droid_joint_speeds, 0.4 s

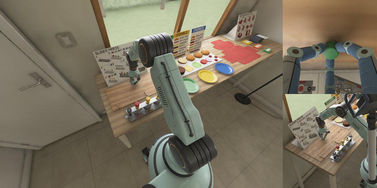R joints 6 44 79 1 50 -65, 575 -67 33, -1 0 -100, 53 84 -1, 21, tips 0 -16 145, 17 10 145, -17 10 145. Torso joints 289. Base. Head -30 55. Camera 34 174 670, 50 -29 -82, -50 -87 0

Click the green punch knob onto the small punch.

[0.06, -0.35, 0.42, 0.01, -0.07, -0.07, 0.76, 0.000, 0.004, -0.003, -0.003, -0.002, -0.007, 0.003, -0.001, -0.005, 0.000, 0.000, 0.000, 0.000, 0.00, 0.00]
